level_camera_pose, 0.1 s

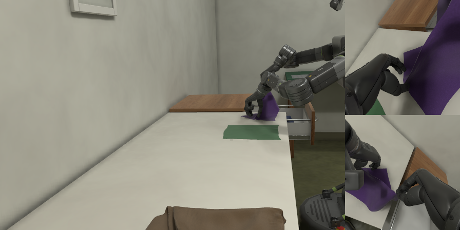R 524 299 1925, 0 100 0, -96 0 29, 0, tips 14 39 124, 24 45 124, 6 47 125, -11 43 56, -22 42 50. L 420 420 1810, 1 100 -1, 71 -1 -71, 32, tips 15 -23 124, 24 -71 125, 7 -70 125, -10 -40 66, -21 -39 59. Base. Camera 1227, -1 21 98, 100 7 0
R631575731500600500404500529000t500500500i500500500m500500500r500500500l500500500 L605605703501600499571499429032t500500500i500500500m500500500r500500500l500500500 B500500500

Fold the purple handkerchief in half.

Rt505533483i494486493m498483489 L605606703501600500571499429032i500500501l500500499
